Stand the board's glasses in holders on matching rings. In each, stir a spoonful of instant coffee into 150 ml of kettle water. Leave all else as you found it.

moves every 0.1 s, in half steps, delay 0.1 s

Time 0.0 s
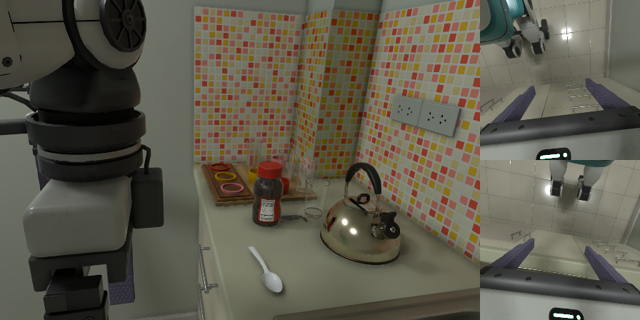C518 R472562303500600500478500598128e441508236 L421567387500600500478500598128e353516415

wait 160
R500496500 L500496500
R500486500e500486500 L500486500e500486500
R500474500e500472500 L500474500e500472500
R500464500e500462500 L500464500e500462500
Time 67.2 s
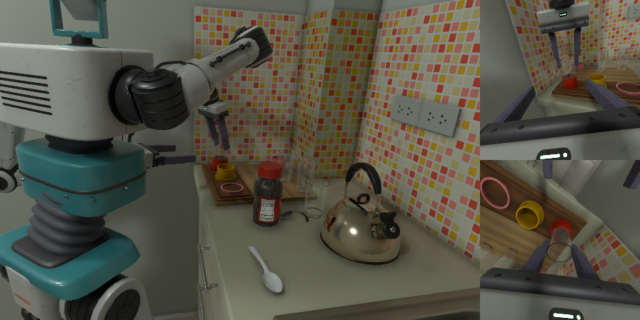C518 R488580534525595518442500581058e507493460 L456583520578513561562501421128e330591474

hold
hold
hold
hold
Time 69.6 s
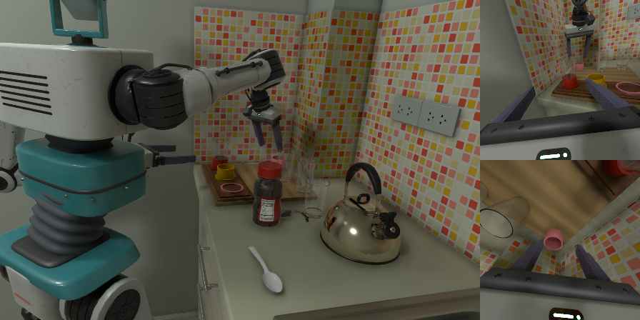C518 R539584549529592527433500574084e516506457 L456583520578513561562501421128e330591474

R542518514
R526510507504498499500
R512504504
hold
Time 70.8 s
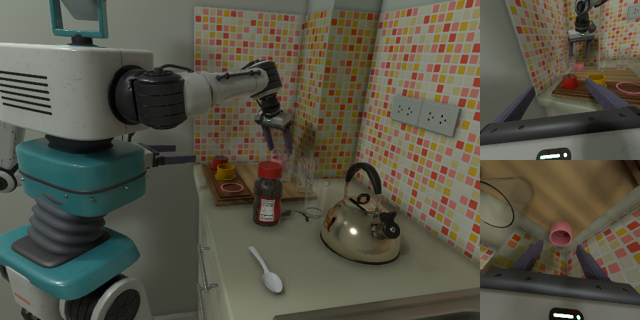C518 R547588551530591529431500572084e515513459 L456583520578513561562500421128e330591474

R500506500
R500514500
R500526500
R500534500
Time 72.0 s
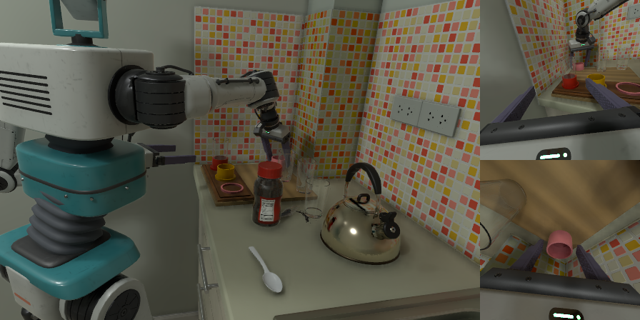C518 R547599552530591529431500573084e514519460 L456583520578513561562501421128e330591474

hold
hold
hold
hold
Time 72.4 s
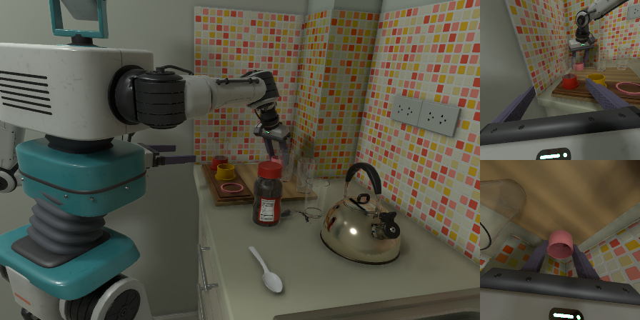C518 R547599552530591529431500573059e514519460 L456583520578513561562500421128e330591474

R500500500500500500493
R500500500500500500504
hold
hold
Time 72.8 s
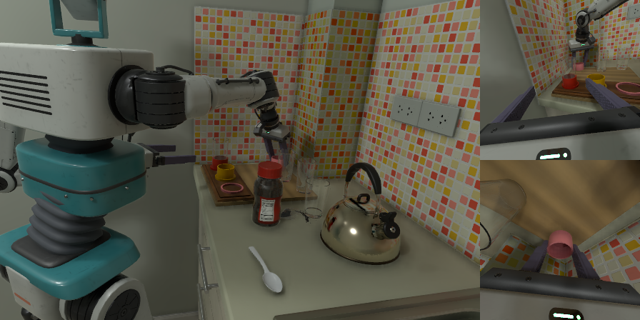C518 R547599552530591529431500573058e514519460 L456583520578513561562500421128e330591474

hold
hold
hold
hold
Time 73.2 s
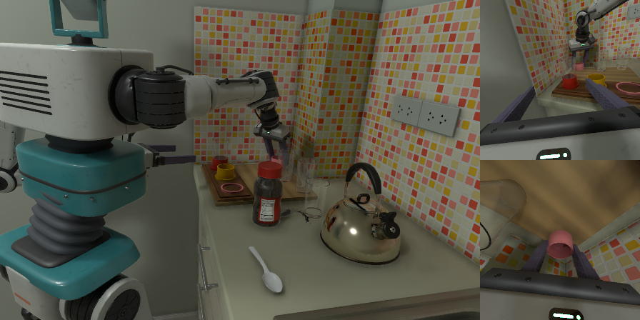C518 R547599552530591529431500573058e514519460 L456583520578513561562500421128e330591474

hold
hold
hold
hold
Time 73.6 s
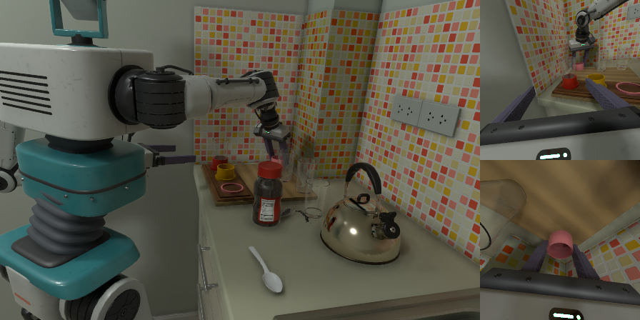C518 R547599552530591529431500573058e514519460 L456583520578513561562500421128e330591474

hold
R497492499
R493482494
R481474484500502500500
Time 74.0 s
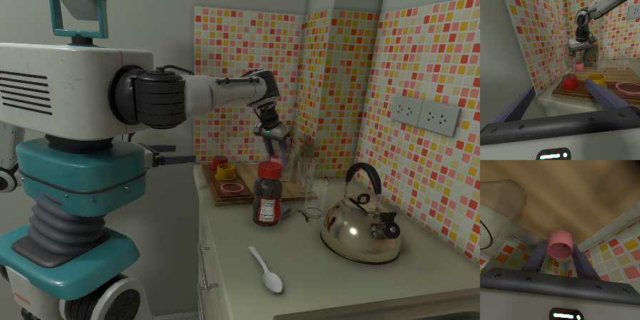C518 R547598552530591529431500573058e514519460 L456583520578513561562500421128e330591474

R468470471498504501500e519454478
R452470456498506501500e522442468
R440474443498508501500
R438478431498508501500
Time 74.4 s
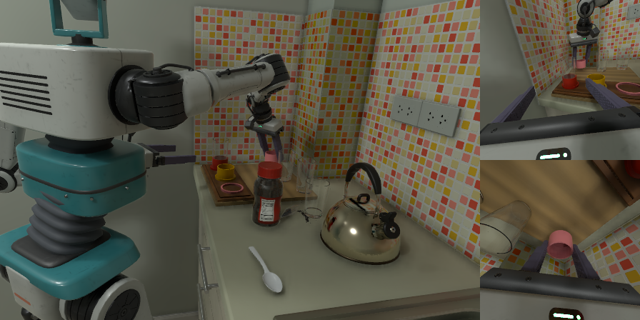C518 R538592544532591528434500575058e519509454 L456583520578512561562500421128e330591474

R440482424498508501500
R444484418499510503500
R447486415499510503500
R451490414498510501500e522482456
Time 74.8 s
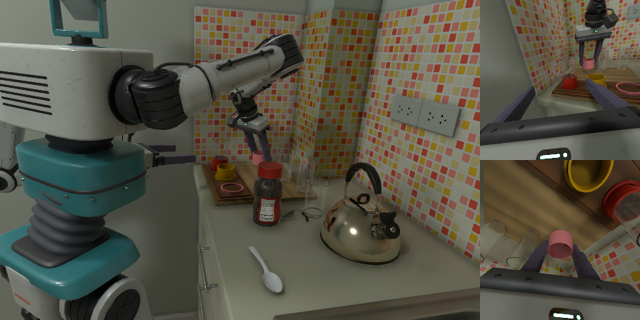C518 R525587527533591526439499579058e524498444 L456583520578512561562500421128e330591474

R455492412498510501500e522490456
R456496412498510501500
R455502412498510501500
R451508416500510500500
